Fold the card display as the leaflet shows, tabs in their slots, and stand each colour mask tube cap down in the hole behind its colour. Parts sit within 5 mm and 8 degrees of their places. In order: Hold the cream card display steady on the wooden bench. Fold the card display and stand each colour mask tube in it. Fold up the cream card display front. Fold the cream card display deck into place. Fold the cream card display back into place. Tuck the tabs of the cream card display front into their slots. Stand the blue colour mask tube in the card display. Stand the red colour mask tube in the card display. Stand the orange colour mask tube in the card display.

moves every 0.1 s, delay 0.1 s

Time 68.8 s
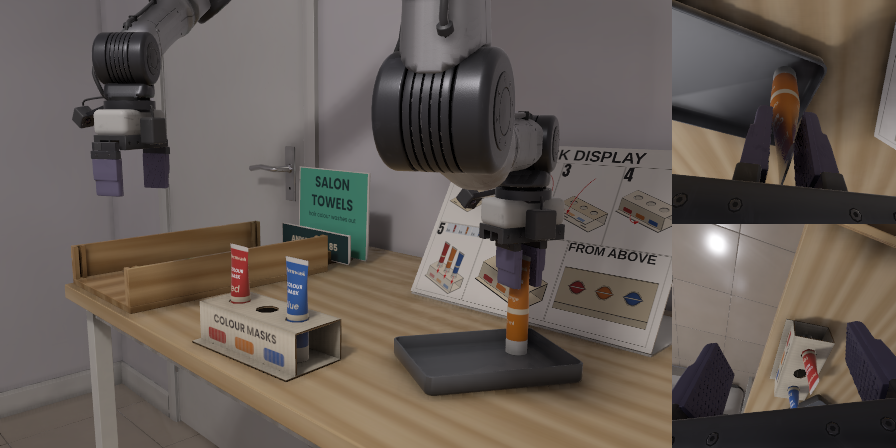C510 R428528480500600500534500594094e441445551 L561556456500600500593500536021e523500384

hold
L500500500500500500497
hold
L500500500500500500497
hold
L500500500500500500497
L500500500500500500497
L500500500500500500497
L500500500500500500497
L500500500500500500497
L500500500500500500497
L500498500500500500497
L500490500500500500497
L500480500
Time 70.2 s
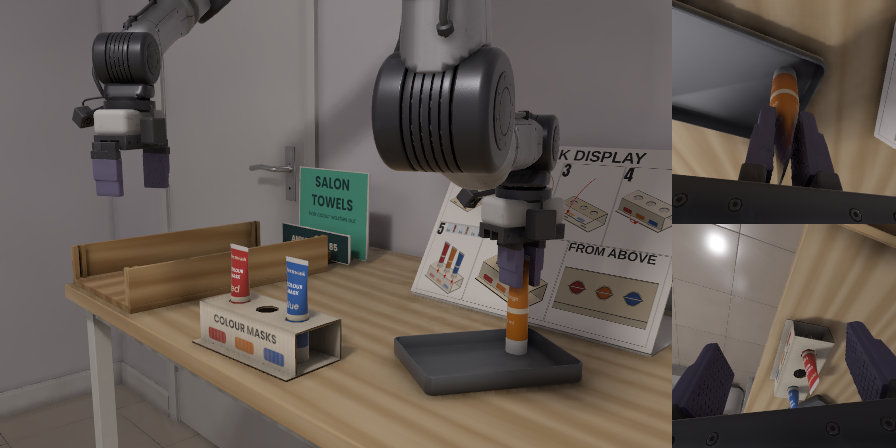C510 R428528480500600500534500594094e441445551 L561556456500600500593500536017e523500384

L498468500
L493462502500499500500e495500500
L479465505500496500500e488500501
L464475508500494500500e482499501
L452487510500492500500e478499500
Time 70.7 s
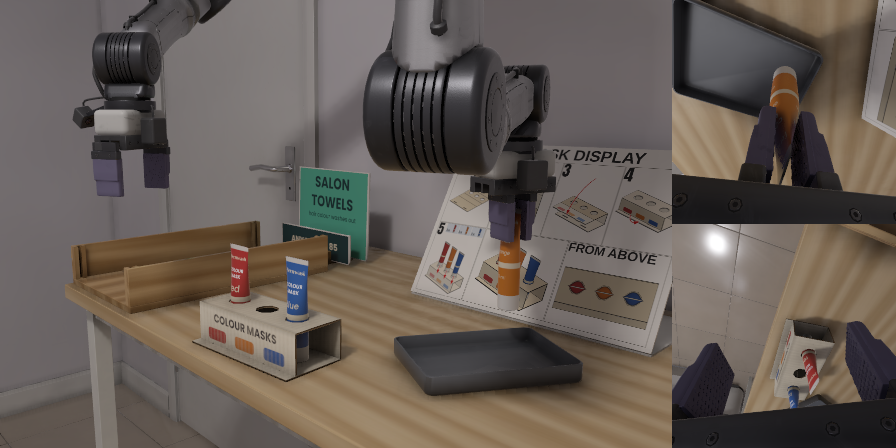C510 R428528480500600500534500594094e441445551 L555540457500600500592500539017e521500384

L448496511500491500500e476498501
L446500512500491501500
L446500512500491501500
L446500512500491500500
L447500512500491500497
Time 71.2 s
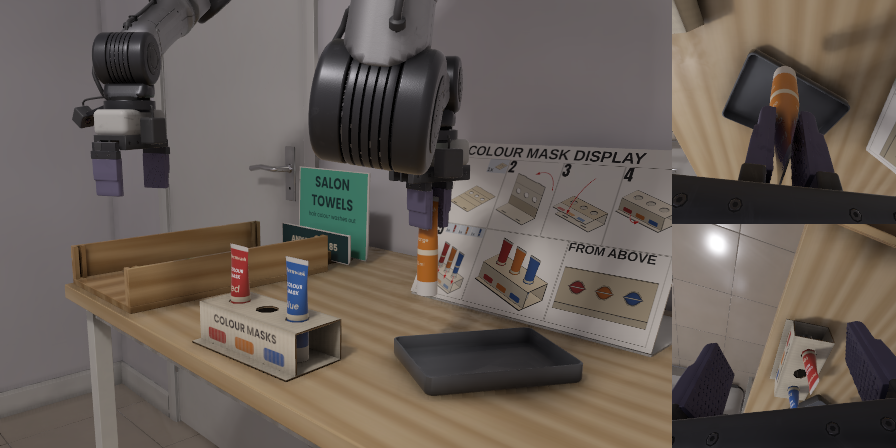C510 R428528480500600500534500594094e441444551 L529538463500600500585500553017e510499384

L446500512500491501497e476495506
L447500511500491501497e476495507
L445499511500490500497e477494507
L447500510500491500497e479494507
L447500505500492500497e478493504
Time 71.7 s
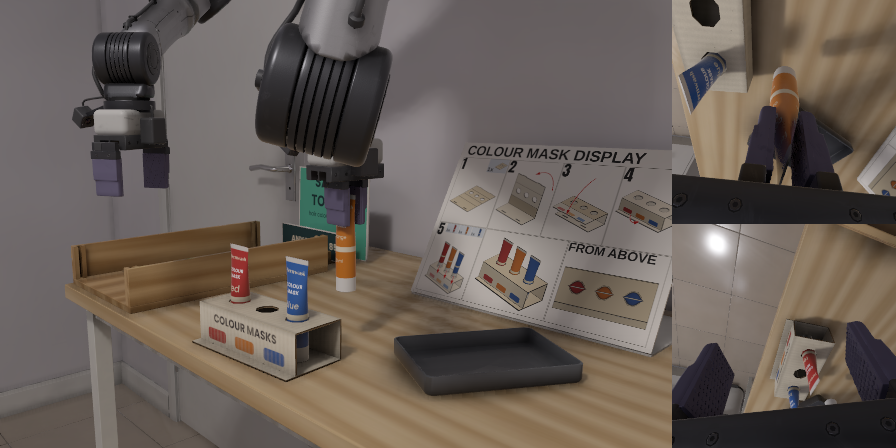C510 R428528480500600500534500594094e441445551 L501538469501600500575500566017e498497387

L448501498500493500497
L454502487500496501497
L463504479500498501500
L477506480
L487507488
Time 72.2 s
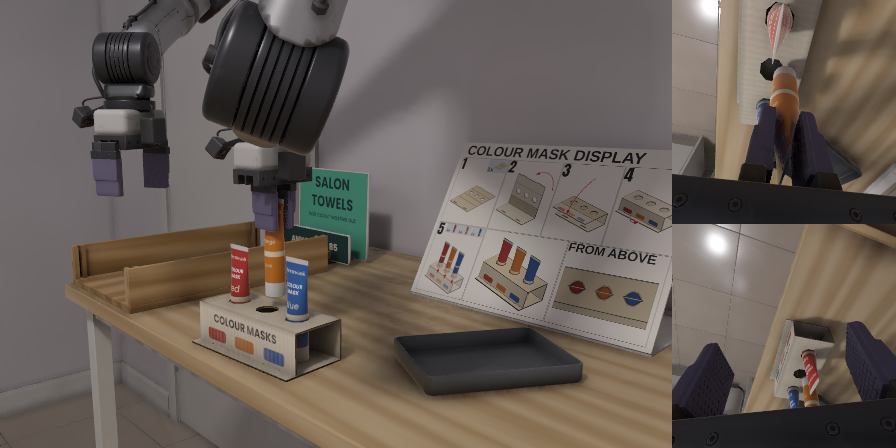C510 R428528480500600500534500594094e441445551 L478539464500600500569500572017e489494384

L495505496
hold
hold
L501500500
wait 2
L501500500
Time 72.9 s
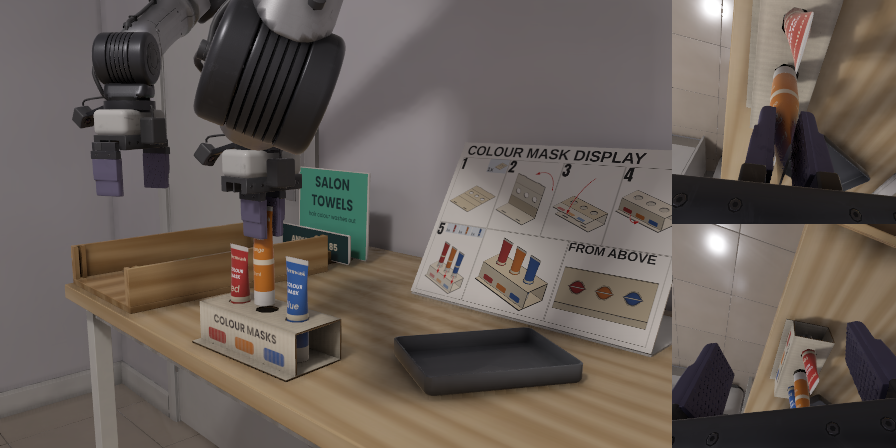C510 R428528480500600500534500594094e441445551 L476541462500600500569501572017e488493381

L503501500
L504502500
L503504500
L500506500
L499506500
L500505500501500500497
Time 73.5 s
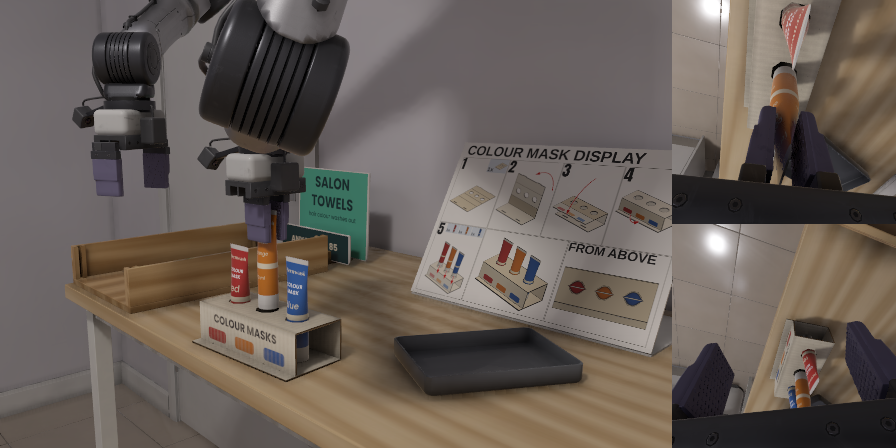C510 R428528480500600500534500594094e441445551 L477542462500600499569500572017e489494381

hold
L500501500500500500500
hold
hold
hold
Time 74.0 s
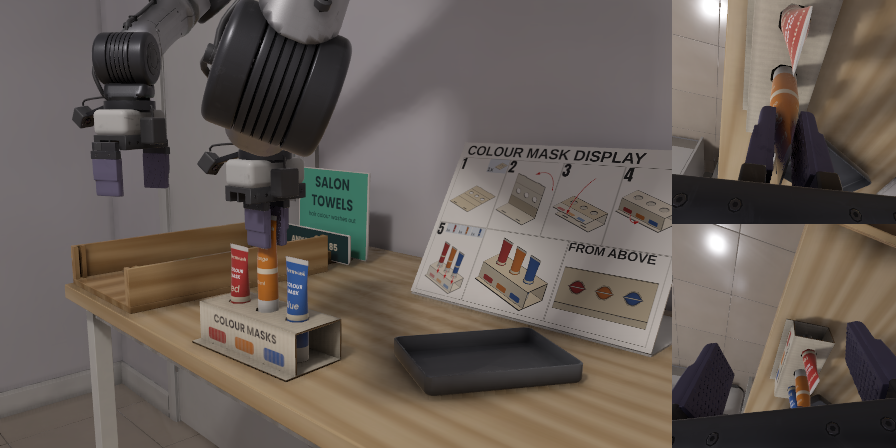C510 R428528480500600500534500594094e441445551 L477544462500600500569500572017e489494381

hold
L500509500
L500519499
L500527499500500500497
L500527500500500500497
L501521501500500500497
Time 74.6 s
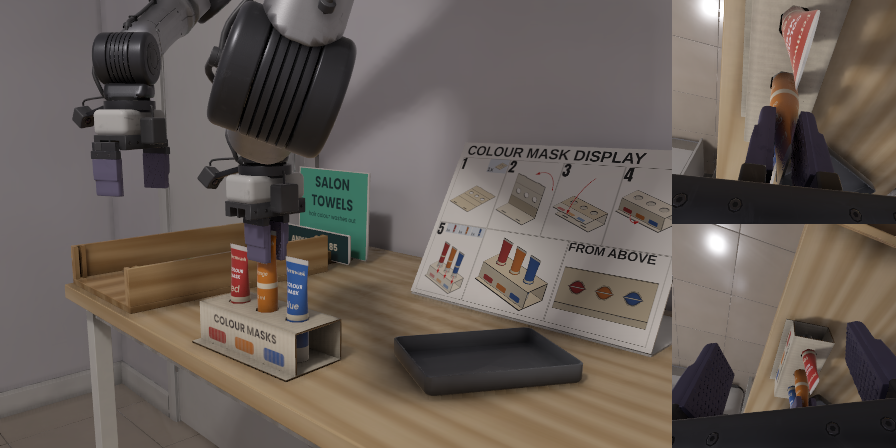C510 R428528480500600500534500594094e441445551 L477550462500600500569500572017e490494381

L501513500500500500525
hold
hold
hold
hold
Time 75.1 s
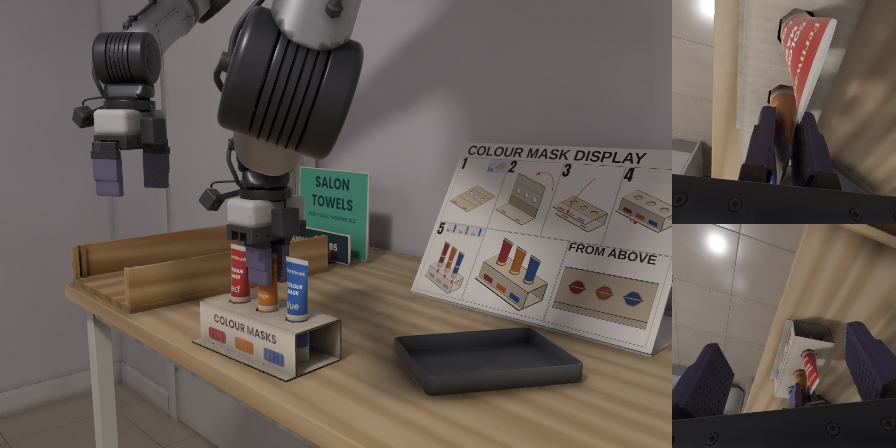C510 R428528480500600500534500594094e441444551 L478557462500600500569500572017e492495383

hold
hold
hold
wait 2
L500493500500500500505e495498498
L500483500500500500516
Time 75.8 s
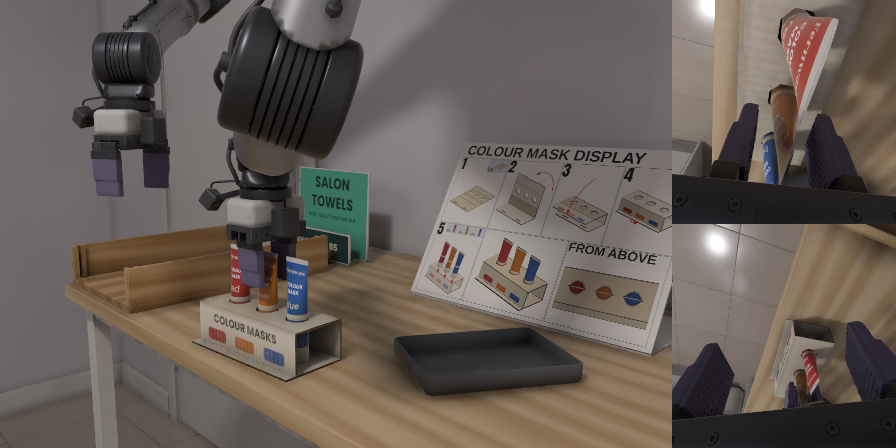C510 R428528480500600500534500594094e441445551 L477557462500600500569500572042e492495383

L499472499
L499465497500500500529
L497462489
L495463480500500500525
L493467473
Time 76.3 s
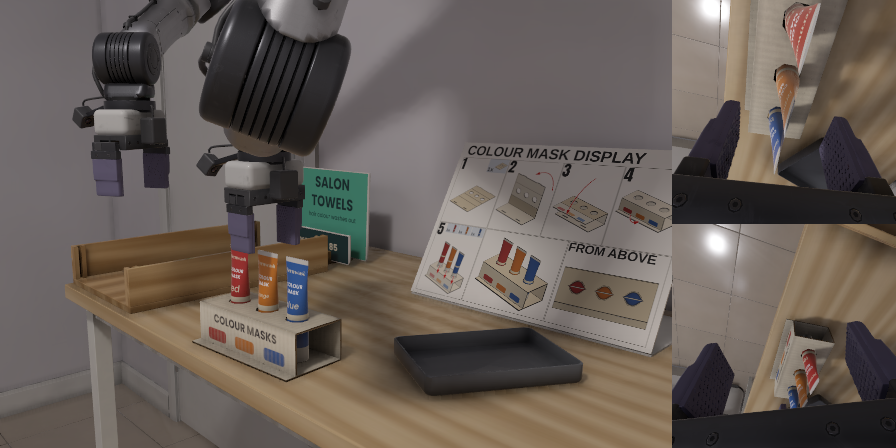C510 R428528480500600500534500594094e441444551 L477542460500600500569500572072e489493379

L494472472500500499513
L495480478
L496487484e494495486
L498494493
hold
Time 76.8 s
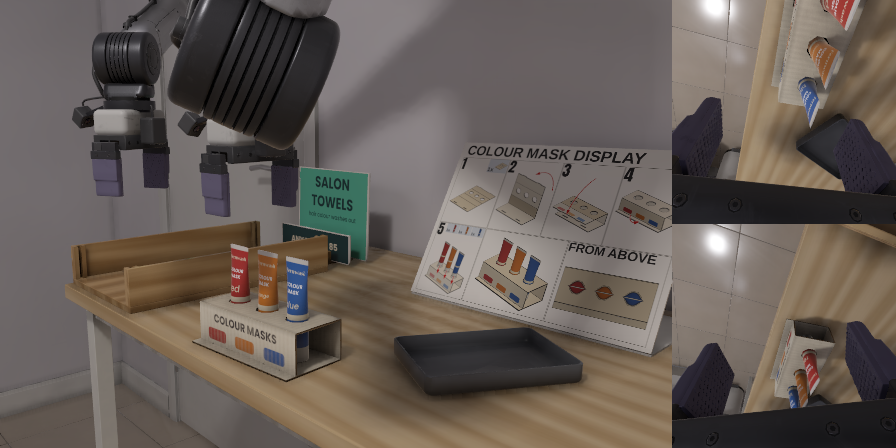C510 R428528480500600500534500594094e441445551 L474530448500600501569499572094e486491368

hold
hold
hold
hold
hold
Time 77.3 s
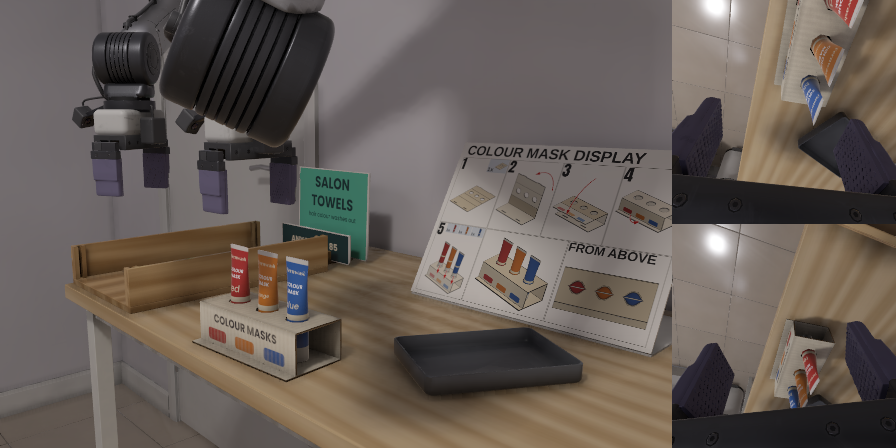C510 R428528480500600500534500594094e441444551 L474529448500600500569500572094e485491367

hold
hold
hold
hold
hold
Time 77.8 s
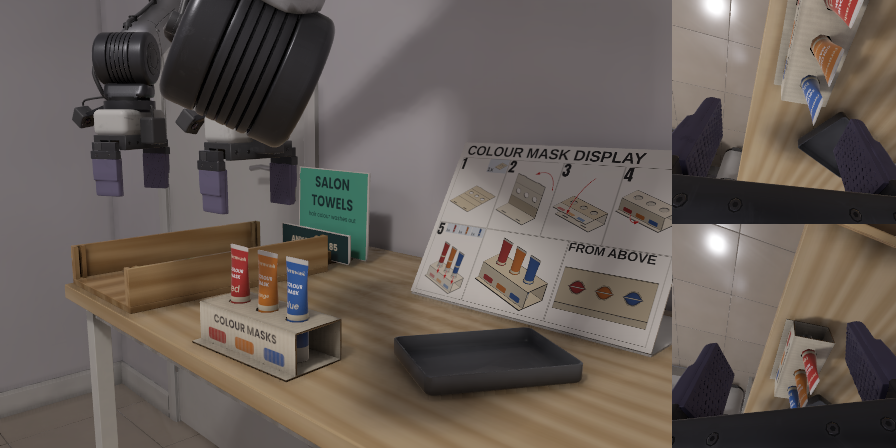C510 R428528480500600500534500594094e441444551 L474529448500600500569500572094e485491367

done
